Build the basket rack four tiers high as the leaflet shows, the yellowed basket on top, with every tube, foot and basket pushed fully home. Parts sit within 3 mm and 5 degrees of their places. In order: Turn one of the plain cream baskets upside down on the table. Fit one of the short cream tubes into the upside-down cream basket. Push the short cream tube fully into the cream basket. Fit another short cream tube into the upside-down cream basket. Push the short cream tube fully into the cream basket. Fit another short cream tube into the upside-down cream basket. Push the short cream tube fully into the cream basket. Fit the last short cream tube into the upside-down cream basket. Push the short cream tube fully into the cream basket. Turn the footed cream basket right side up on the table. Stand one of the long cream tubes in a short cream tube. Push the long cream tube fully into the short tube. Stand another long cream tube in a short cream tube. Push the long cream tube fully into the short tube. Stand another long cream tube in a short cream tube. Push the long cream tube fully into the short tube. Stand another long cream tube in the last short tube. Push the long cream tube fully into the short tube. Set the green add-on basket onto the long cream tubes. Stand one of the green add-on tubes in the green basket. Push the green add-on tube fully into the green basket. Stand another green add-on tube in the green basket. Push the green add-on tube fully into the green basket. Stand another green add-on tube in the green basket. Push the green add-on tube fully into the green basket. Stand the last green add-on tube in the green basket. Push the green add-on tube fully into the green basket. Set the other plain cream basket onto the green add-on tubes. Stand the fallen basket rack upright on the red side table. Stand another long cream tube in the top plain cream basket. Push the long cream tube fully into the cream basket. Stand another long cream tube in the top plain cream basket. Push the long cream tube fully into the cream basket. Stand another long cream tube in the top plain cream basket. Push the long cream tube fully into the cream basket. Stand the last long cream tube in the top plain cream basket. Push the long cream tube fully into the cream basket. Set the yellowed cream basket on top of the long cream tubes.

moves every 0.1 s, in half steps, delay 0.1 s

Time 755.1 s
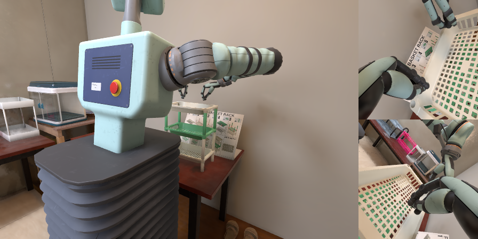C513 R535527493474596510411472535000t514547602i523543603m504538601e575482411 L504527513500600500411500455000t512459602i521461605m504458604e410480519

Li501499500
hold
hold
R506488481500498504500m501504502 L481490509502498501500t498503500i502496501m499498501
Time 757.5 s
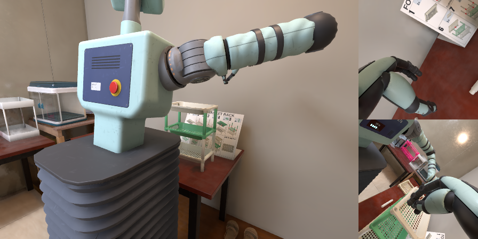C513 R551503451474596511410472535000t514546602i523543604m504538601e580469368 L454567550483598513433498425055t513494604i520427606m505427606e379494512

L530596480506492502500e550576504
L531594478504494502500
L531592478504496502500
L525586482504496502500
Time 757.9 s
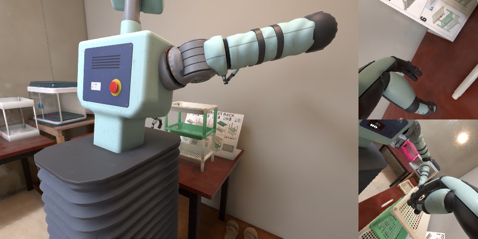C513 R551503451474596511410472535000t514546602i523543604m504538601e580469368 L460590547480597514438499422055t513494604i520427606m505427606e389510513

L519576484
L513554490503498499500
L507532494
L502514494
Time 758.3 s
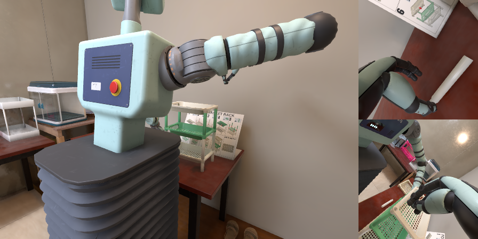C513 R551503451474596511410472535000t514546602i523543604m504538601e580469368 L464606544479596515440499420055t513494604i520427606m505427606e397523510

Le509498504
hold
L500496500
hold
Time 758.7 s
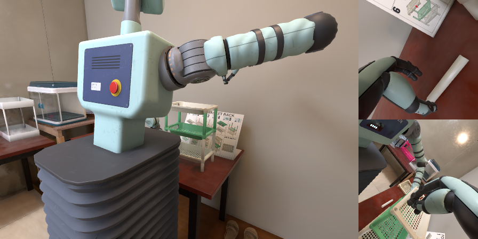C513 R551503451474596511410472535000t514546602i523543604m504538601e580469368 L464609544479596516440500420055t513494604i520427606m505427606e398524510

hold
R498496499 L500496500
R497496501
L500496500
hold
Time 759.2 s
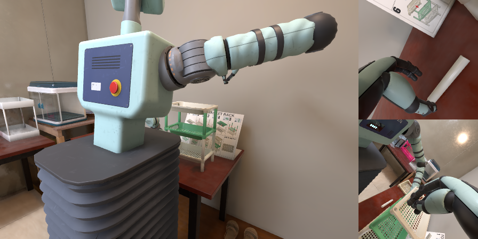C513 R551502451474596511410472535000t514546602i523543604m504538601e580469369 L465608544479596516440500420055t513494604i520427606m505427606e398523510

hold
Ri499500500 L499508497t500497500i500501500m500503500
L499520497t500495500i500503500m500505500
L499528497t500495500m500505500
